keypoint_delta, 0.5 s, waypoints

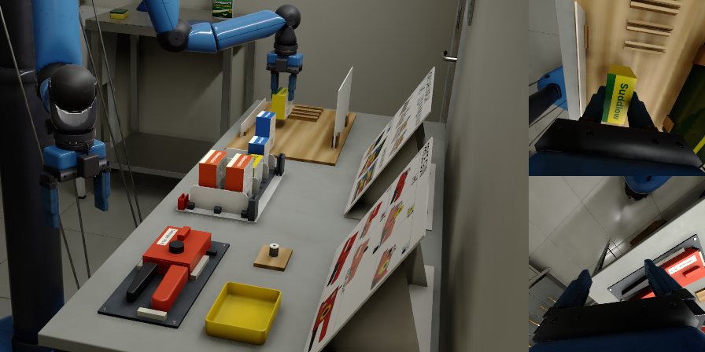R -295 557 1158, 0 100 -1, 65 1 76, 94. L 88 580 2058, 1 100 1, 96 -1 -28, 40. Base. Camera 683, 2 38 93, 100 -6 0

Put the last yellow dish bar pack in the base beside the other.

R499500499501501501501500501 L449427420532489504542505501 B500500500
